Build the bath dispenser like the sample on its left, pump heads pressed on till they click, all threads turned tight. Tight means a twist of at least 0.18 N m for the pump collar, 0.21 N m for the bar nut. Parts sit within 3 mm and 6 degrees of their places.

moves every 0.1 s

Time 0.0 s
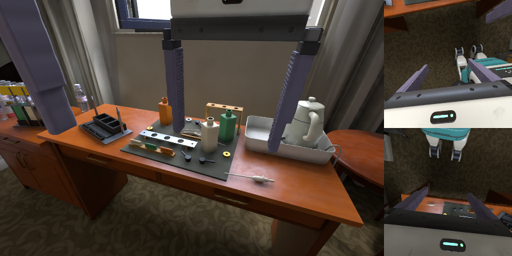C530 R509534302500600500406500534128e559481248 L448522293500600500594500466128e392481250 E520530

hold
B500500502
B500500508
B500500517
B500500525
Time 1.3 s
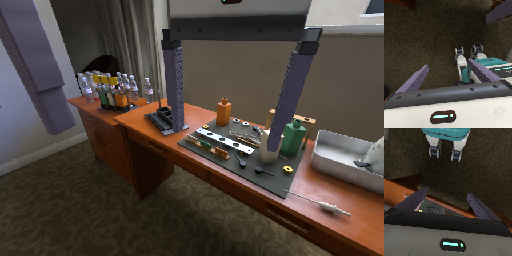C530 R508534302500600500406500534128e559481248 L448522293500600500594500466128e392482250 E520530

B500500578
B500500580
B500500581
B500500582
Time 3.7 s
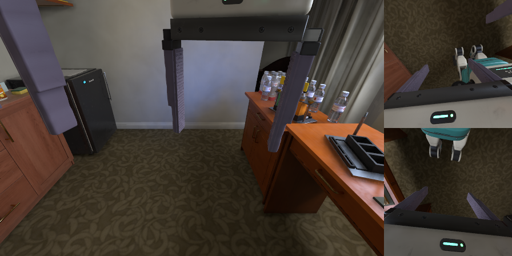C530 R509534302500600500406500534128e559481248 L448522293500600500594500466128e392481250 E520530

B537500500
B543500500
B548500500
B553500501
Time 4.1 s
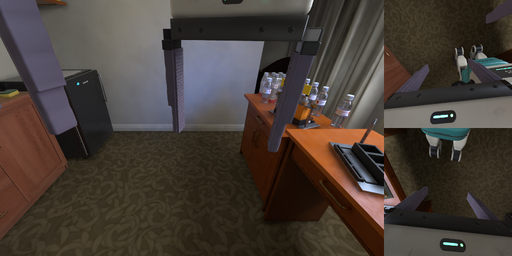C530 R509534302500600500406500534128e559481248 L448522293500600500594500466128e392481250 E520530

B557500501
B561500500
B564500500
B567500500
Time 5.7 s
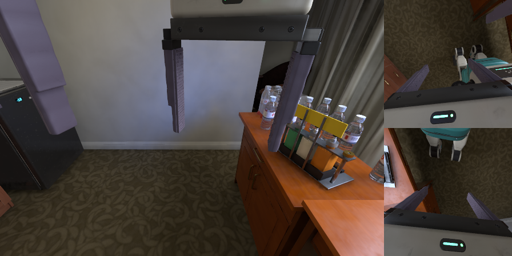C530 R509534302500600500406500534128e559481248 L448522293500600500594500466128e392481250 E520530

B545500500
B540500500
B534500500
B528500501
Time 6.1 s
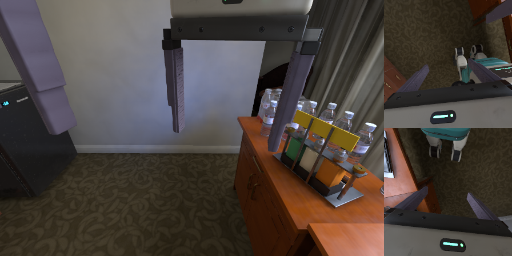C530 R509534302500600500406500534128e559481248 L448522293500600500594500466128e392481250 E520530

B521500501
B514500500
B507500499
B502500498
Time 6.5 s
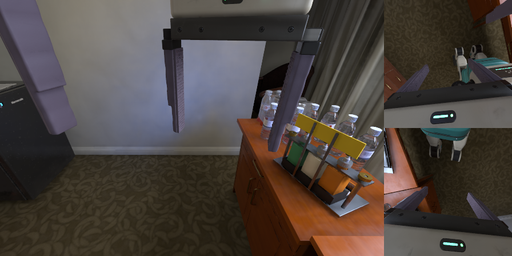C530 R509534302500600500406500534128e559481248 L448522293500600500594500466128e392481250 E520530

B500500491
B500500482
B500500472
R501500500 B500500462
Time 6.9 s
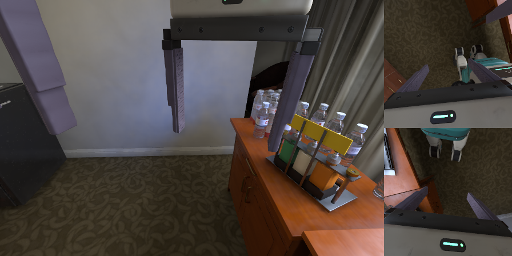C530 R509534302500600500406500534128e560481247 L448522293500600500594500466128e393481252 E520530

L501500500 B500500453
R501500500 B501500446
B501500439
B500500433
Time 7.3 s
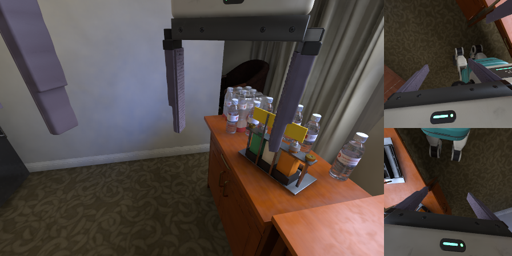C530 R509534302500600500406500534128e560481246 L448522293500600500594500466128e393481253 E520530

B500500428
B500500425
B500500422
B500500420
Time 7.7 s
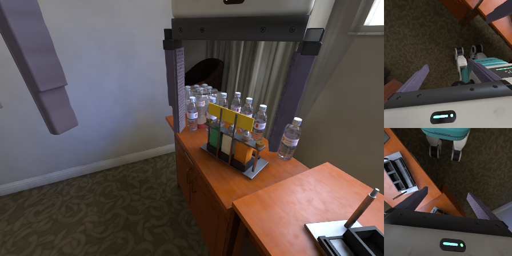C530 R509534302500600500406500534128e560481248 L448522293500600500594500466128e392481250 E520530

B500500420
R501500500 B500500421
B500500424
B500500427
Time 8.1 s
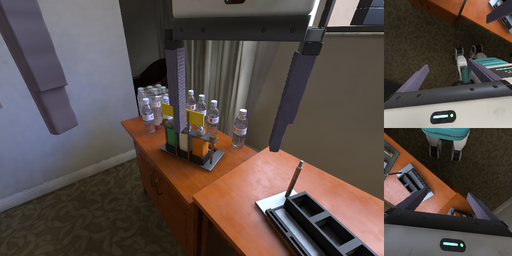C530 R509534302500600500406500534128e560481248 L448522293500600500594500466128e392481250 E520530

B500500432
B500500437
R499500500 B500500444
B500500452
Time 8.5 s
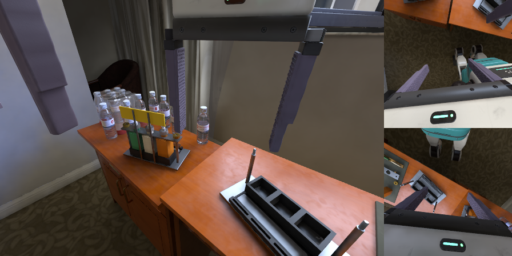C530 R509534302500600500406500534128e560481248 L448522293500600500594500466128e392481250 E520530

B500500460
B500500469
B500500479
R499500500 L499500500 B500500488
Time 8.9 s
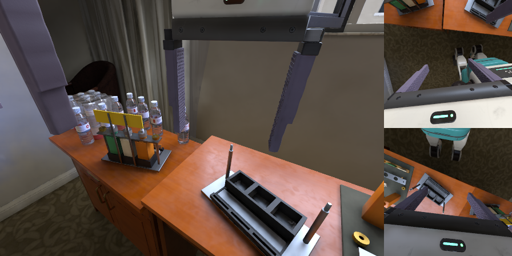C530 R509534302500600500406500534128e559481248 L448522293500600500594500466128e392481250 E520530

hold
hold
hold
hold
E499500
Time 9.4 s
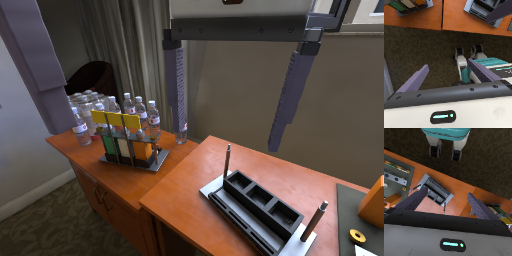C530 R509534302500600500406500534128e559481248 L448522293500600500594500466128e392481250 E520530

E485502
E458506
E424511
E393515
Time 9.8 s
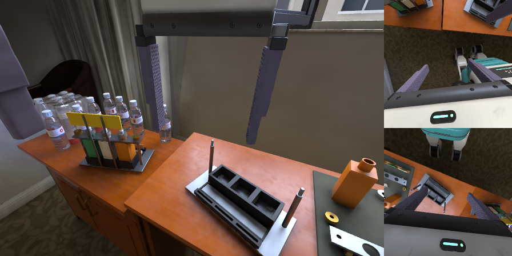C531 R498534303500600500402500520128e556480257 L439521285500600500598500480128e390481235 E512531

E372517
E365518
E373517
E396514
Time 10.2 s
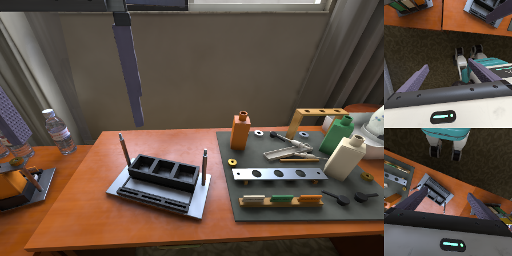C536 R458532292500600500406500465128e531478283 L417520245500600500594500535128e402479177 E480535

E430510
hold
hold
hold
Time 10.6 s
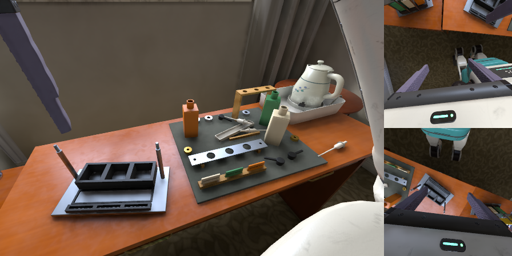C538 R444531281500600500417500444128e517478290 L415519226500600500583500556128e417478156 E466537

hold
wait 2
R501500501500500500460 L499500500
R505502509500500500460 L492500503e491503504
R510504520500500500460 L485500506e483506508
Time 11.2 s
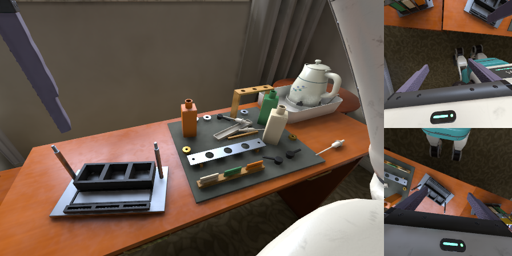C538 R444531282500600500417500444128e517478291 L414519226500600500583500556128e416479157 E466537

R516507533500501500500 L483500507e485505508
R522509542500502500460 L484500506e492502507
R526510549500504500472 L488500504
R526511551500507500500 L493500503
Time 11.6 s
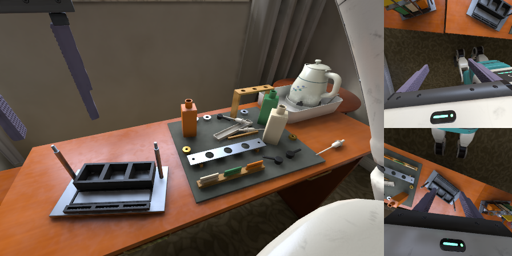C538 R453535299499600500416499446074e527479301 L407519229500600500583500556128e411480159 E466537

R526512552500509499500e525507520 L496500502
R527511552500509499500e523507517
R527511551500509500500e522509517 L499500500
R527512552501509500500e520511516
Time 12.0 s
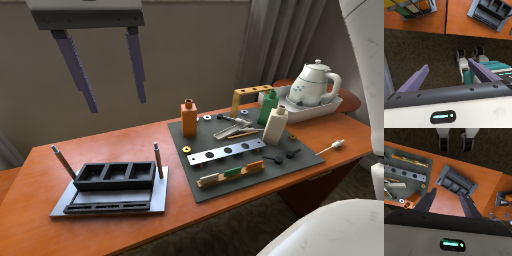C538 R464540322499600499409499458074e538483310 L406519229500600500583500556128e411480160 E466537

R527511552501509499500e517511515 L500500500
R527510551501510499500e515511513
R527511551501510500500e513512513
R527512552501509500500e510514512
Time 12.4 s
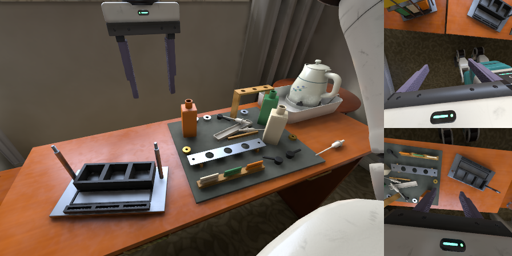C538 R476545345500600500404500472074e545489316 L406519229500600500583500556128e411480160 E466537

R526514552500508500500e506515512
R525517550500508500500e503515512
R525521549501506500500
R523524546e501524516
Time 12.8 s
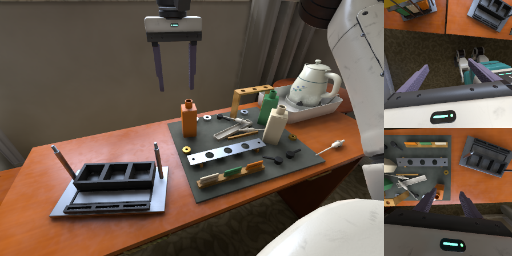C538 R488553367499600499401499483074e547496322 L406519229500600500583500556128e411480160 E466537

R519524538501501499500e500524514
R514523528
R508519515
R503516506
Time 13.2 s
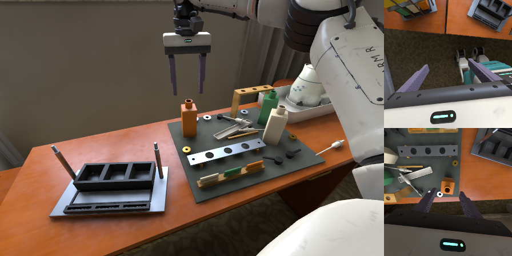C538 R494563379500600499401500484074e546504327 L406519229500600500583500556128e411480160 E466537

R500509501
hold
hold
hold
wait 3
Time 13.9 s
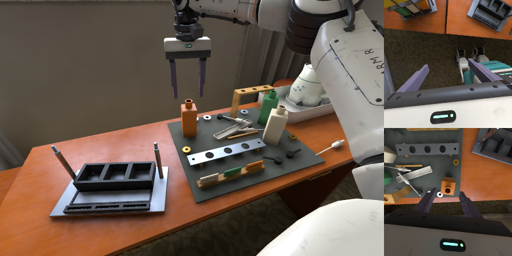C538 R494565380500600500401500484074e547505327 L406519229500600500583500556128e411480160 E466537

R500511500
R500522500
R501531500500499501500e511515507
R500533500e510517508
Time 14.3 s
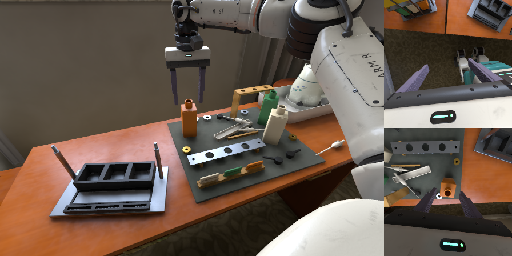C538 R494573380500600500401500483074e550509329 L406519229500600500583500556128e411480160 E466537

R500531500500499500500
R500525500
R501519499
R501513500
